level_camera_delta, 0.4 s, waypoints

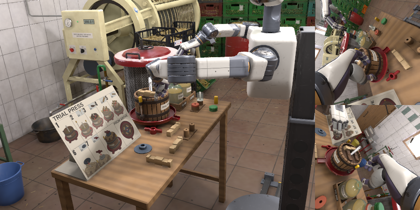R 118 443 1697, -32 94 11, -92 -28 -29, 32, tips 15 23 125, 24 70 125, 7 70 125, -10 40 66, -22 39 59. L -29 543 1429, -31 93 22, -48 5 -88, 38, tips 15 -21 125, 24 -73 125, 7 -73 125, -10 -40 66, -21 -39 59. Base. Camera 1530, -2 38 92, 100 7 0

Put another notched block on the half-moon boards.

R500500500500500500501t500500500i500500500m500500500r500500500l501500499 L513560360499500498501t500500500i500500500m500500500r500500500l500500501 B500500500
